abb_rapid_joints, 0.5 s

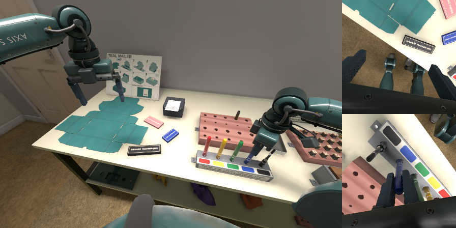R joints 35 88 -38 128 -94 89 2, 319 -364 123, 0 -1 -100, -61 79 -1, 14. L joints 108 30 -92 83 -75 99 -126, 506 139 281, 0 0 -100, 0 -100 0, 110. Torso joints 335. Base. Camera 113 -16 513, 76 -14 -64, -19 -98 0
T_ROB_R: MoveAbsJ [34.8,87.7,-37.9,128.5,-93.9,89.3,2.5], vmax, fine, tool0;
T_ROB_R: g_MoveTo 13.8;
T_ROB_L: MoveAbsJ [108.1,29.8,-91.6,82.5,-75.4,99.2,-126.3], vmax, fine, tool0;
T_ROB_L: g_MoveTo 110.0;
Set_torso [334.7];
Set_base [0.0,0.0,0.0];

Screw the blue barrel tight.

T_ROB_R: MoveAbsJ [34.6,88.0,-38.0,128.6,-94.3,88.7,3.0], vmax, fine, tool0;
T_ROB_R: g_MoveTo 27.8;
Set_base [-0.1,-0.1,0.0];
